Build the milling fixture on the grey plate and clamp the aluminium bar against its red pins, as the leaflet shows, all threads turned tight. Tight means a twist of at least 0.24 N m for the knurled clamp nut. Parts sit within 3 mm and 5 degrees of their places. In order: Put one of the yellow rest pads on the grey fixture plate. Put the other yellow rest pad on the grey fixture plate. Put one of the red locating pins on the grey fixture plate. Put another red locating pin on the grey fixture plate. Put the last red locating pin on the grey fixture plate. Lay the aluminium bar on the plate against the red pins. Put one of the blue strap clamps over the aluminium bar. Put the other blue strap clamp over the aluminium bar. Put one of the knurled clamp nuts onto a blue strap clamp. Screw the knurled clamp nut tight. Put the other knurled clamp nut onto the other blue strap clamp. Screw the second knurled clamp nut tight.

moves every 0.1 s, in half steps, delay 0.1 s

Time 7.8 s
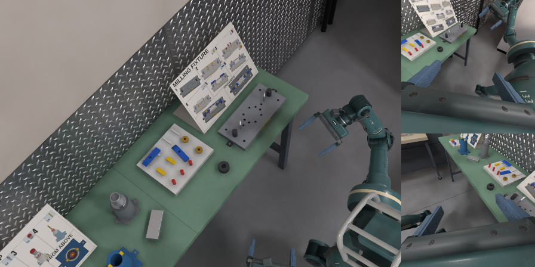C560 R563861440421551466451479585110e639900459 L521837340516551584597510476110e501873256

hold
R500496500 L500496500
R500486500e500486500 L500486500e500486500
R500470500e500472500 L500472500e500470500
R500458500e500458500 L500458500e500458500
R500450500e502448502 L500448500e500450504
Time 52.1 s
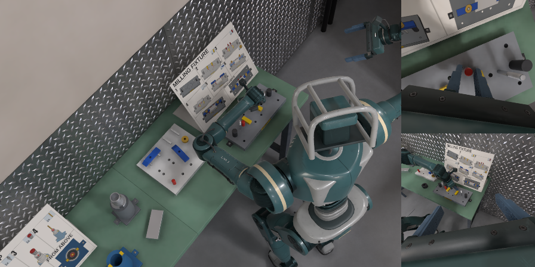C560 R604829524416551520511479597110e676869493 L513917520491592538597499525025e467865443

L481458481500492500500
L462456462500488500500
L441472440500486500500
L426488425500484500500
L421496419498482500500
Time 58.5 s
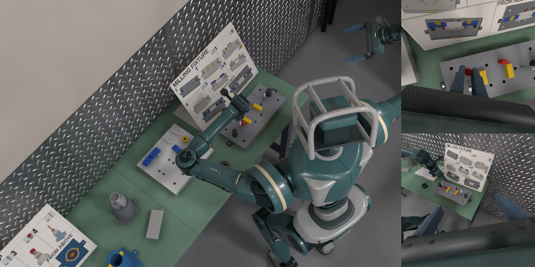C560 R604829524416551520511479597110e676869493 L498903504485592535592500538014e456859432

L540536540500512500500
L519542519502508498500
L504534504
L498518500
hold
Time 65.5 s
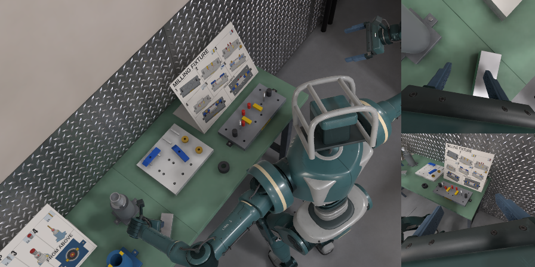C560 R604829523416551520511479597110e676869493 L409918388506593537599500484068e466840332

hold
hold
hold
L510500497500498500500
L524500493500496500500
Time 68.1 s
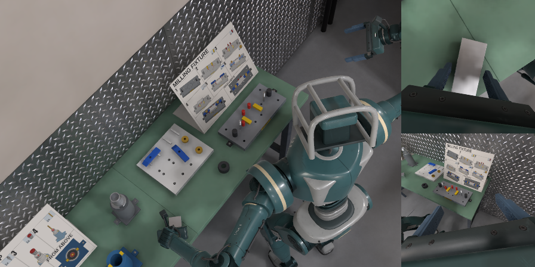C560 R604829524416551520511479597110e676869493 L431925380497593537600499509058e483832321

L500502500
hold
hold
L500490500
L502478504
L511462521500506502500
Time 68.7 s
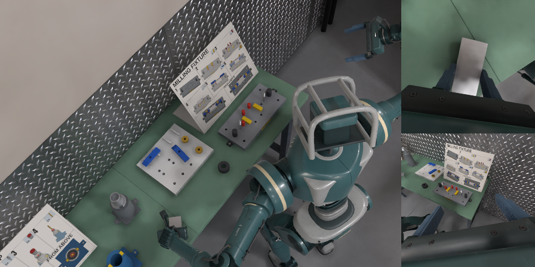C560 R604829523416551520511479597110e676869493 L431923381497593537600499509049e483832321

L526456540500510500500
L540458563500512500500
L551466581500514500500e490492507
L557470590502516500500
L557472590502514500500
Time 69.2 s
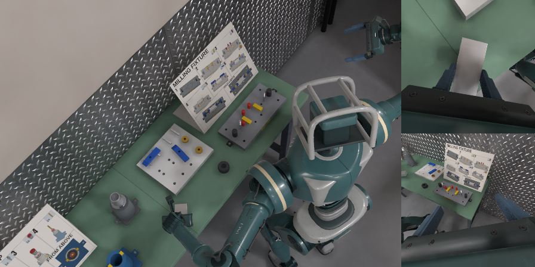C560 R604829524417551520511479597110e676869493 L441915395500593537600500499049e482828323

L557472590502514500500
L557472590500514498500
L557474590500514498500e448524529
L559474590502514500500e444534539
L559474590502514500500e439538544
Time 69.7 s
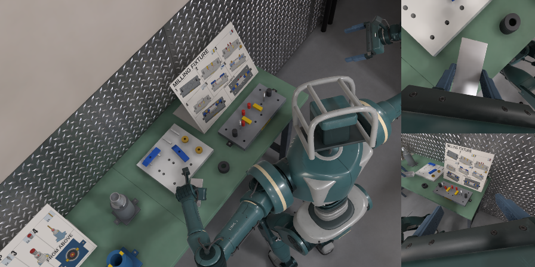C560 R604829524416551520511479597110e676869493 L457908419505593536599500486049e469832331

L559476588500514500500
L557476590502516500500
L557478590502516498500
L559480590500514498500
L559480590500514500500
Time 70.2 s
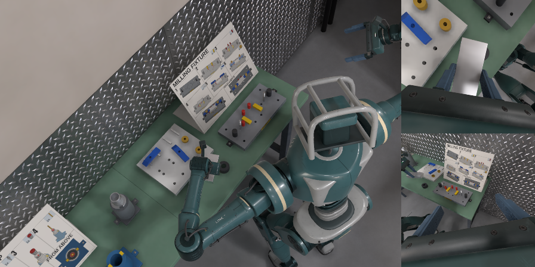C560 R604829523416551520511479597110e676869493 L472902442511593535596500472049e450847352

L559482592502514500500e453550621
L559482592502514500500e464540626
L559484590502514500500e478536629
L561486588502514498500e490528626
L561486590500514498500
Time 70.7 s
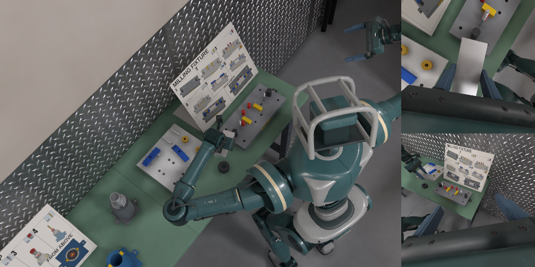C560 R604829524416551520511479597110e676869493 L488898466515593534592500460049e442858387

L559486590500516500500
L559488588502516500500
L559488588502514500500
L559488588502514500500
L559488590502514500500
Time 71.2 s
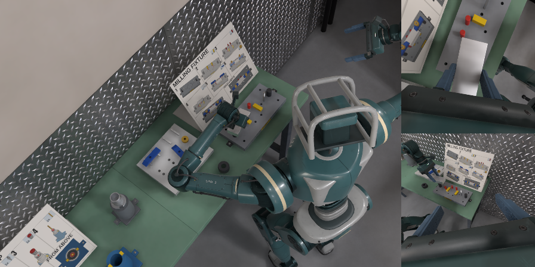C560 R604829524417551520511479597110e676869493 L504895490519593531585500448049e449861418

L557492590502514500500
L553500581502514500500
L537532554500514500500
L517560525502512498500
L502560506502508498500
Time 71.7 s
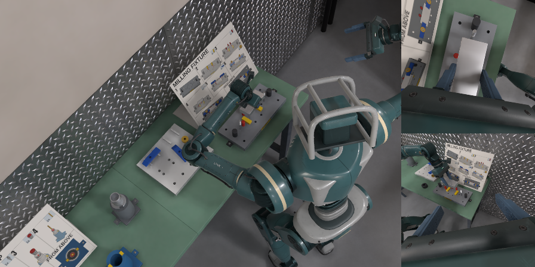C560 R604829524416551520511479597110e676869493 L517899510523593528578500437049e459863435

L496538500
L498516500
hold
hold
hold
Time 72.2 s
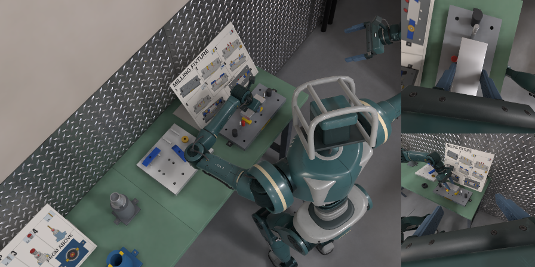C560 R604829524416551520511479597110e676869493 L517906510524593529576500435049e459866435

L498504498
L498512498
L498516498
L498518498
L498520500
L500522500
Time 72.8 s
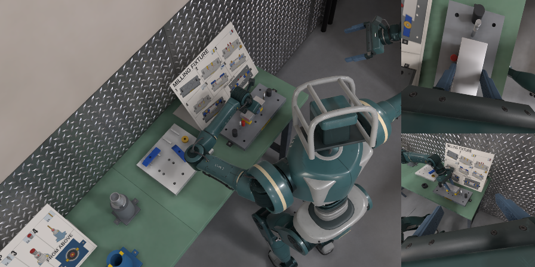C560 R604829524416551520511479597110e676869493 L516911510524593528576500436049e459868433

L500518500
L500512498
L498508500
L498504500
L496502500
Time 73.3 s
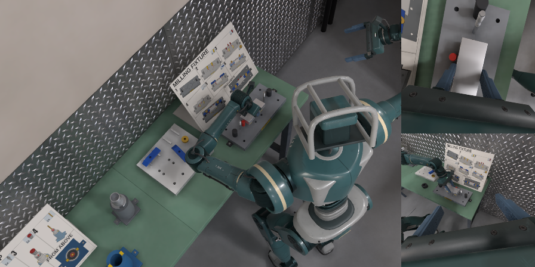C560 R604829524416551520511479597110e676869493 L516915510524593529576500435049e460870433

L494502498
hold
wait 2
L500498500500500500500
hold
hold
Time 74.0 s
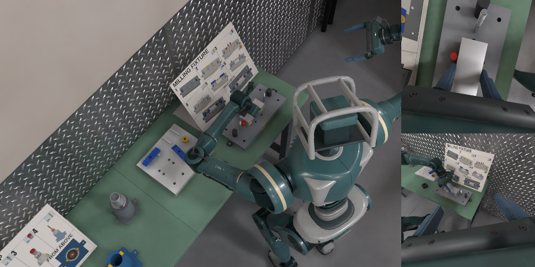C560 R604829524416551520511479597110e676869493 L516915510524593529576500435049e459870432

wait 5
L500500500500500500512
hold
hold
hold
L500498500
L500488500
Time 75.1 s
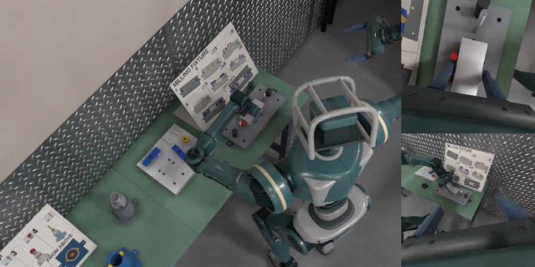C560 R604829524416551520511479597110e676869493 L516915510524593529576500435061e459870433

L500470500
L500442500
L492424496500498498478
L463432484
L430456472500500498500
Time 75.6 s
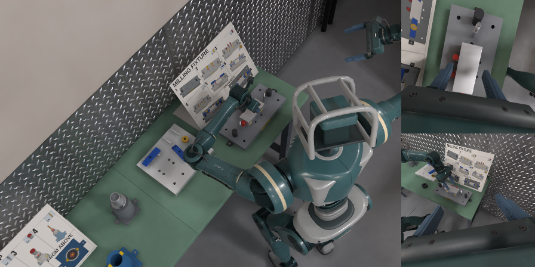C560 R604829524416551520511479597110e676869493 L514902509524592529577500436057e456864432

L410482463502502498500
L402500460
L400508458
L398508458500500498500
L398508458
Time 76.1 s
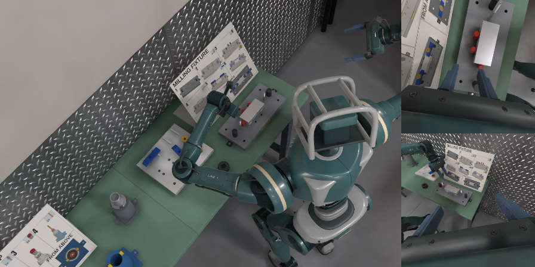C560 R604829524416551520511479597110e676869493 L489899499526592530576500435039e447862412

L398508458502500500500
L400508458502500500500
L400508458
L398508458502500498500
L398506458
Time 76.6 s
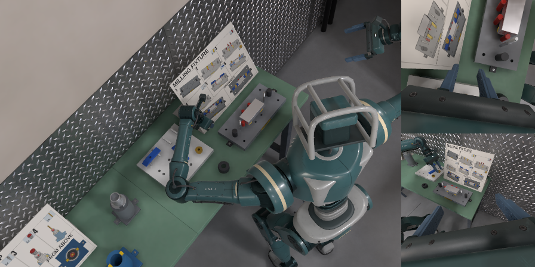C560 R604829524416551520511479597110e676869493 L459901487527591532576500435039e443861395

L400508458
L400506458
L400508458500500498500
L398508458502498498500
L400508458
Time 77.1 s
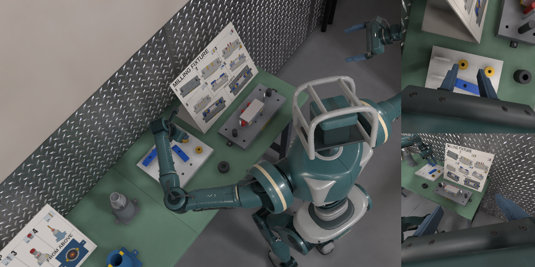C560 R604829523416551520511479597110e676869493 L435903477528590532576499435039e443860387

L400508458502500500500
L400508458
L404512460
L422524467500500500500
L443534477502500500500
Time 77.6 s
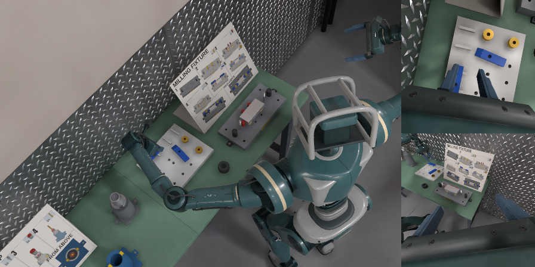C560 R604829523416551520511479597110e676869493 L408906466529589534577500436039e442860392

L469538488
L488532497
L500518500
hold
hold
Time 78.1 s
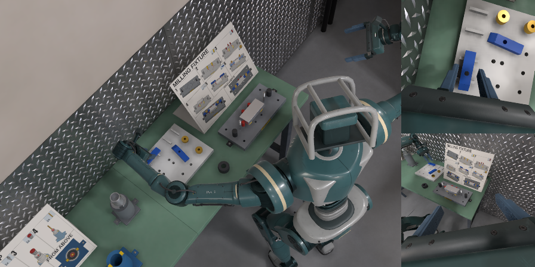C560 R604829524416551520511479597110e676869493 L403913464529589535576500436039e443861395

hold
L498508500
L498516500
L500522500
L500524500
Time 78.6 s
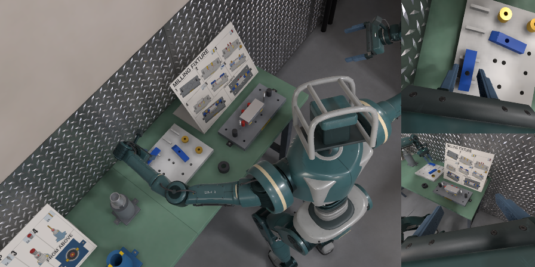C560 R604829524416551520511479597110e676869493 L402916464529589535577500436039e443862395

L500522500
L500518500500500500475
L500512500
hold
hold
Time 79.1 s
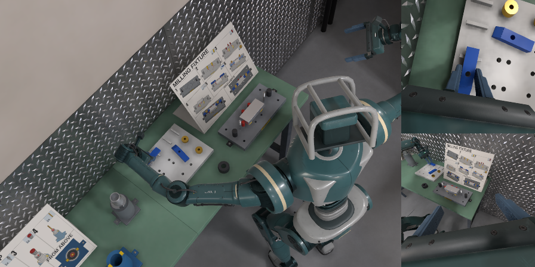C560 R604829523416551520511479597110e676869493 L402920464529589535577500436026e444864396

hold
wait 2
L500490500
L504478500
L520464507
L541460516
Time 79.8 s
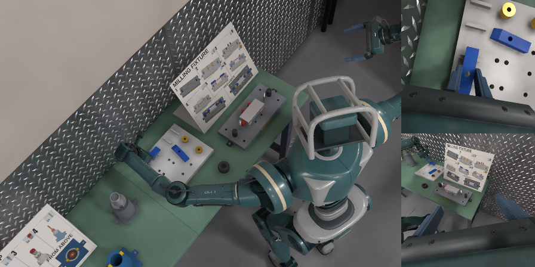C560 R604829524416551520511479597110e676869493 L404916464529589534577500436026e443863394

L569466526
L588476533
L598482536e498492472
L598484538500500498500
L598484536
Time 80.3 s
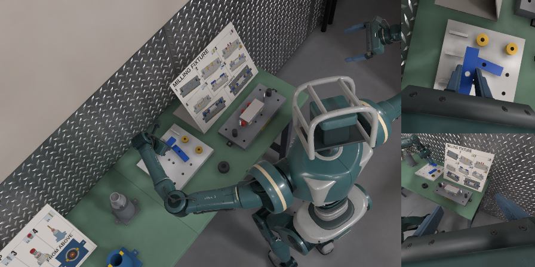C560 R604829524416551520511479597110e676869493 L427910472528590534577500436026e443861385

L598484536
L598484538
L598484538
L598482540
L596482542
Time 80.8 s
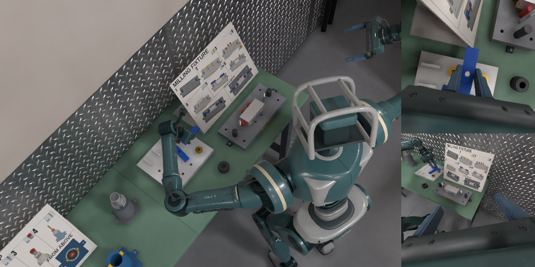C560 R604829524416551520511479597110e676869493 L453906482529589534577500436026e443862388

L596482544
L593484546
L593484548
L593482548
L591482550
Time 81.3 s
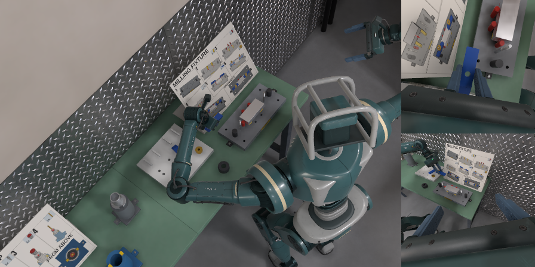C560 R604829524416551520511479597110e676869493 L479902494529589534577500436026e445864403

L589482551e519496577
L589484553
L589482557
L587482557
L587480557
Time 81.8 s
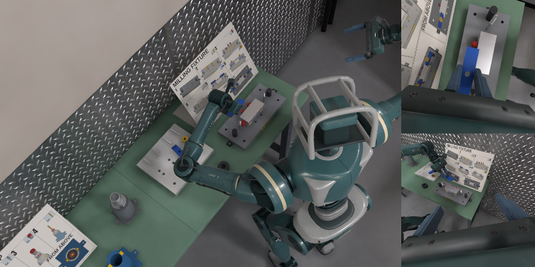C560 R604829524416551520511479597110e676869493 L503897509529589534577500436026e452864425

L585482559
L587482559
L587482559
L583486555
L563508544
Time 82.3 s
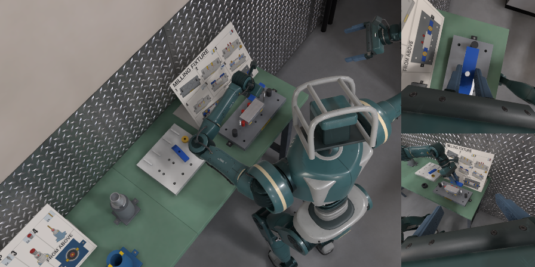C560 R604829524416551520511479597110e676869493 L526893524529589534577500436026e468860445

L540532528
L517538513
L504530502
L500516500
hold
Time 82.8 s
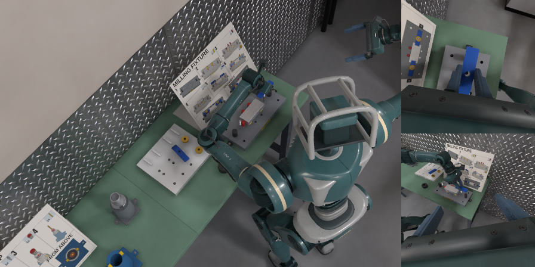C560 R604829524416551520511479597110e676869493 L531900528529589535577500436026e472864449

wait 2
L500500500
L498504502
L498508502
L498508502
L500508502
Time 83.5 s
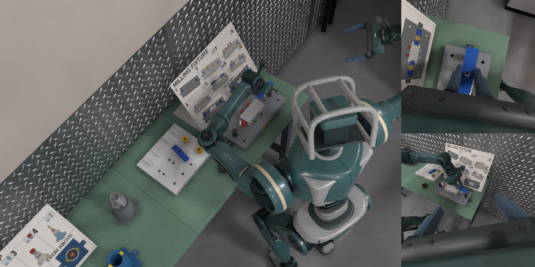C560 R604829524416551520511479597110e676869493 L531902529529589535577500436026e472864448

L500510500
L500510500
L498512500
L498510500
L498510500
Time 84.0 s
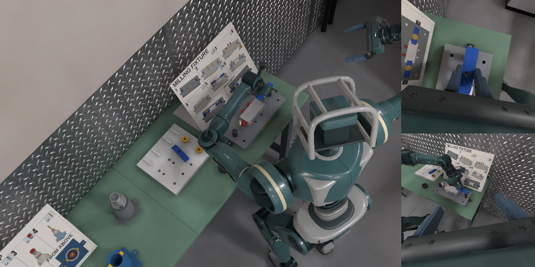C560 R604829524416551520511479597110e676869493 L531905529529589535577500436026e473866448

L498510500
L498510500
L498508500
L498508502
L500510502
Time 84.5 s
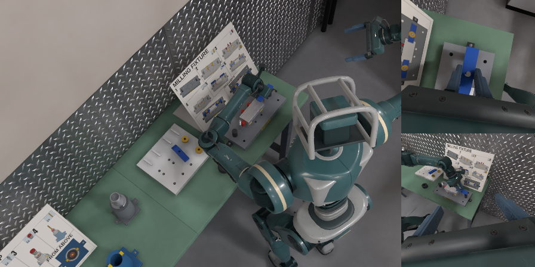C560 R604829524416551520511479597110e676869493 L531907529529589535577500436026e473867448

L498510500
L498510500
L498510500
L498510500
L498510500
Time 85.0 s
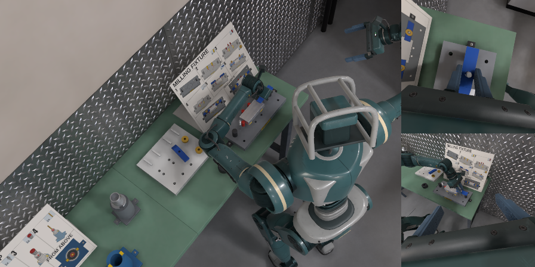C560 R604829524416551520511479597110e676869493 L531910529529589535577500436026e473868447

L498508500
hold
hold
L500500500500500500500
hold
hold
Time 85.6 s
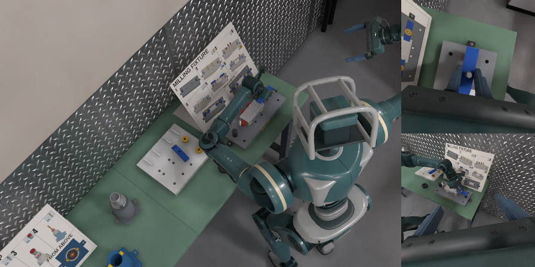C560 R604829523416551520511479597110e676869493 L531911529529589535577500436026e473869447

hold
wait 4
L500500500500500500510
hold
hold
hold
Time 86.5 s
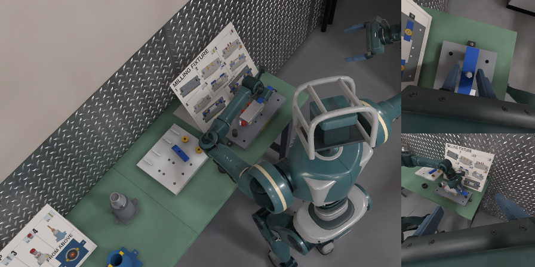C560 R604829524416551520511479597110e676869493 L531911529529589535577500436036e473869447

L500498500
L500490500498500500500
L498478500498498500504
L490454495498486502500
L475440486498472502500
L446460469500466502500
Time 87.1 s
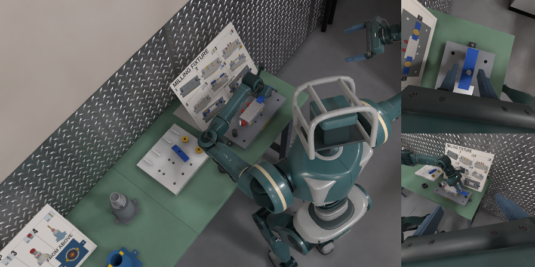C560 R604829524416551520511479597110e676869493 L529902527525590537583500444040e471864447

L419492451498466500500
L407508444498466500500
L407508442498466500500
L407508442498466502500
L407508442496466502500
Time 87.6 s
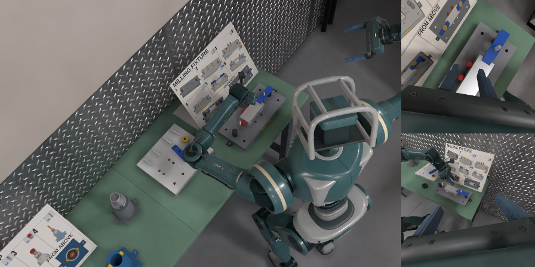C560 R604829524416551520511479597110e676869493 L505902513512590542596500473040e455864430

L407508442496466500500
L407508440498466500500
L407510440498466500500
L407508442498466500500
L409508442498466500500
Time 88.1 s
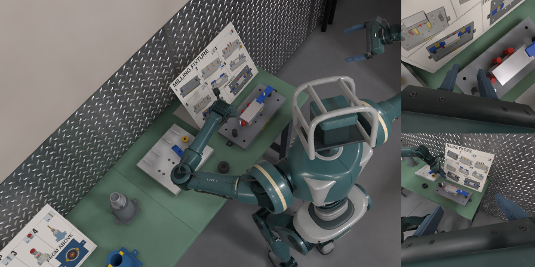C560 R604829523416551520511479597110e676869493 L480904498499591542600499505040e446864409

L409508440496466502500
L407508440496466500500
L407508440498466500500
L408508438498466500500
L410508438498466500500
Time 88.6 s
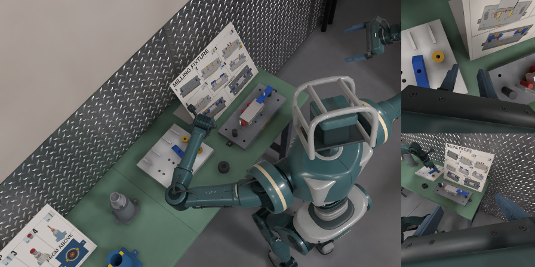C560 R604829523416551520511479597110e676869493 L455906482486592537593499536040e443861389

L410508438498464500500
L413512443498466500500
L429524454498468500500
L448536465498472500500
L473538480498482500500e501496490
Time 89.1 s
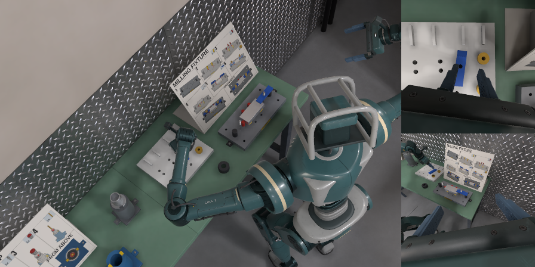C560 R604829524416551520511479597110e676869493 L434912468476592530577500564040e443859377

L492530494
L500514502
hold
L500500500
hold
L500502500
L502508498
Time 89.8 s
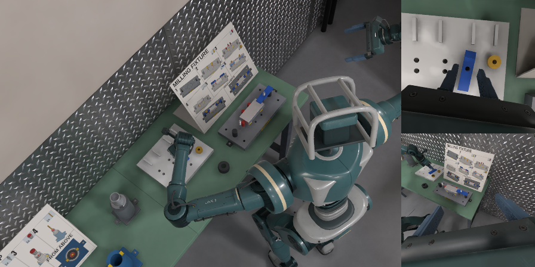C560 R604829524416551520511479597110e676869493 L434915468476593529576500565040e443859377

L502516496
L502522496
L502524498
L502522498
L500518500500500500475
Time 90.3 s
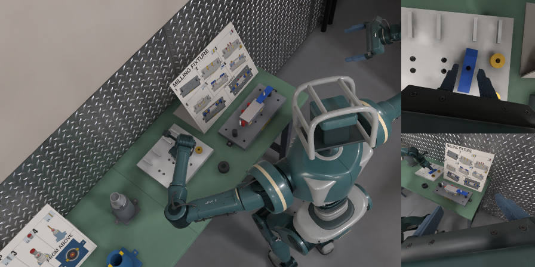C560 R604829524416551520511479597110e676869493 L434920467476593529576500565040e444861376

L500510500
L500504500
hold
hold
hold
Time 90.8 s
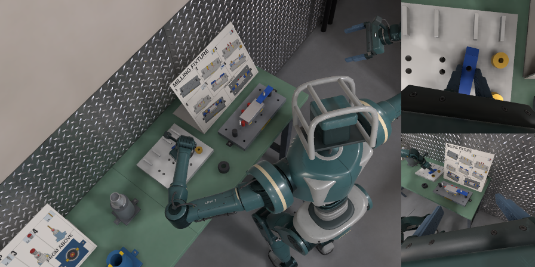C560 R604829524416551520511479597110e676869493 L434922467476593529576500565026e444861376

hold
L500492500
L500480500500504500500
L506466504502514500500
L517460509502522500500
L537462516500530500500
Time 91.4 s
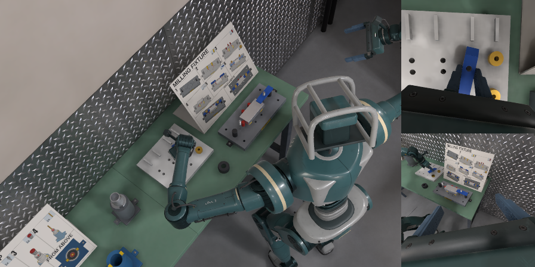C560 R604829523416551520511479597110e676869493 L436916468479592532582499557026e444859375

L555468523500534500500
L564474528500536500500
L566476528500536500500
L566476528500536500500
L567474526500534500500
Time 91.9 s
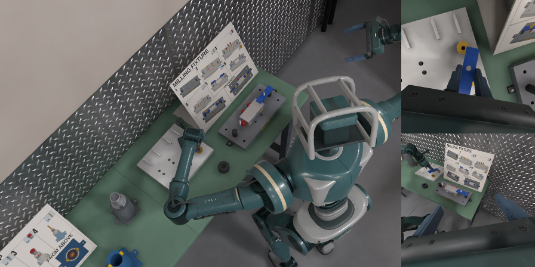C560 R604829524416551520511479597110e676869493 L454909475491593537597500525026e443860380

L565474526500534500500
L567476526500536500500
L564474528500536500500
L565474526500536498500
L567476526500536498500
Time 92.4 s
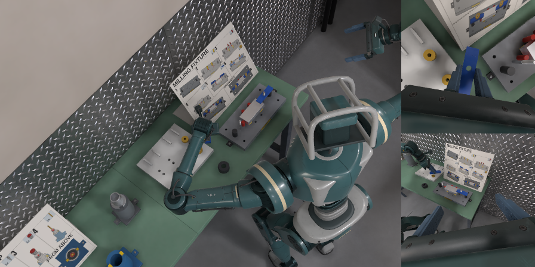C560 R604829524416551520511479597110e676869493 L470903481502593538600500495026e443861390

L567476526502536500500e501496544
L567474526500534500500e503492550
L567474524500534500500
L565476524500536500500
L565476524500536498500
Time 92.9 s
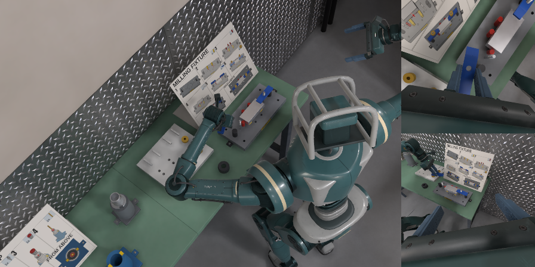C560 R604829524416551520511479597110e676869493 L488896488514593535593500463026e444860404

L565476524500536498500
L561482522502534500500
L539508514502530500500
L518532505500524500500
L506540500500514500500
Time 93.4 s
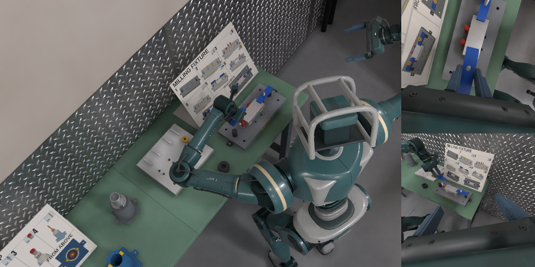C560 R604829524416551520511479597110e676869493 L500896492524592530578500437026e447861414

L502532500
L500516500
hold
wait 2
L500502498
L500506498
